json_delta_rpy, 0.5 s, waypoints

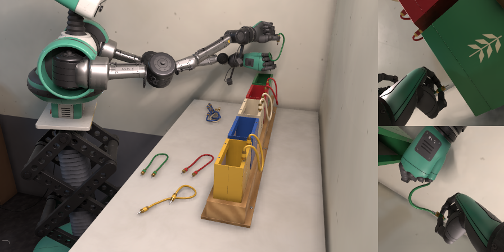R 834 23 360, 98 -18 -3, 18 98 1, 0, tips 18 36 106, 19 56 108, 7 45 63, -10 43 56, -22 42 51. L 848 107 226, 96 28 -4, -28 96 -3, 0, tips 17 -35 105, 19 -56 107, 6 -45 63, -10 -43 56, -22 -42 51. Base. Camera 275 -1361 641, 12 90 -42, 99 -14 -1

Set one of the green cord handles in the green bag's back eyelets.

{"right": {"position": {"x": 8.2, "y": -1.6, "z": -8.4}, "rotation": {"roll": 0.4, "pitch": -0.5, "yaw": -2.0}, "thumb": {"thumb_x": 1.9, "thumb_y": 13.2, "thumb_z": -6.3}, "index": {"index_x": 2.7, "index_y": -13.3, "index_z": -8.6}, "middle": {"middle_x": 0.0, "middle_y": 0.0, "middle_z": -0.1}, "ring": {"ring_x": -0.3, "ring_y": -0.2, "ring_z": -0.4}, "little": {"little_x": 0.4, "little_y": 0.0, "little_z": 0.0}}, "left": {"position": {"x": 8.8, "y": 0.5, "z": -2.9}, "rotation": {"roll": 0.0, "pitch": -0.1, "yaw": 0.9}, "thumb": {"thumb_x": 2.2, "thumb_y": -13.9, "thumb_z": -7.0}, "index": {"index_x": 3.1, "index_y": 12.9, "index_z": -8.0}, "middle": {"middle_x": 0.0, "middle_y": 0.0, "middle_z": -0.1}, "ring": {"ring_x": -0.1, "ring_y": -0.3, "ring_z": -0.1}, "little": {"little_x": 0.5, "little_y": 0.4, "little_z": 0.4}}, "base": {"forward": 0.0, "left": 0.2, "turn_left": 0.0}}
